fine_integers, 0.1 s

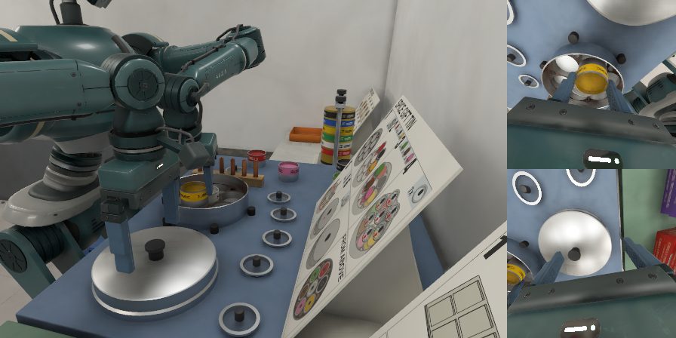R 348 -288 111, -1 0 -100, 0 -100 0, 110. L 306 -59 80, -3 27 -96, -99 -16 -1, 56. Base. Camera 587 -635 365, -24 90 -36, 97 26 0
34828,-28788,11147,-31399,-1,96,11000,30628,-5856,8000,-22456,19025,2977,5570,0,0,0

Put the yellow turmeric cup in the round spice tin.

34830,-28779,11148,-31400,-1,96,11000,30591,-5761,6300,-22467,19025,2974,4633,-7,-4,0
